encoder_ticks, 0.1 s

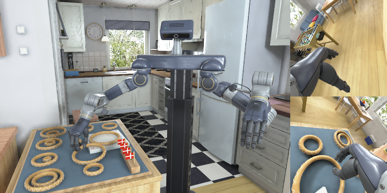R joints 71 62 -81 98 45 -69 30, 527 -333 79, 0 0 -100, 99 -10 0, 23, tips 15 28 124, 24 65 125, 6 66 126, -10 40 66, -21 39 59. L joints 75 63 -49 102 68 -95 -4, 456 384 216, 0 0 -100, -98 21 0, 96, tips 15 12 123, 21 -106 124, 4 -106 125, -13 -107 122, -28 -104 102. Torso joints 562. Base. Camera 1283 315 547, -90 -37 -22, -38 92 -1
2853,2752,1122,3167,2559,1262,2390,23,15,28,124,24,65,125,6,66,126,-10,40,66,-21,39,59,2903,2770,1491,3210,2823,968,2007,96,15,12,123,21,-106,124,4,-106,125,-13,-107,122,-28,-104,102,562,0,0,2048

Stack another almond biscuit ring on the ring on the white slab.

2814,2758,1123,3100,2614,1323,2290,23,15,28,125,24,65,125,6,66,125,-10,40,66,-21,39,59,2903,2771,1492,3210,2823,968,2007,96,15,12,123,21,-106,124,4,-106,125,-13,-107,122,-28,-104,102,562,0,0,2048
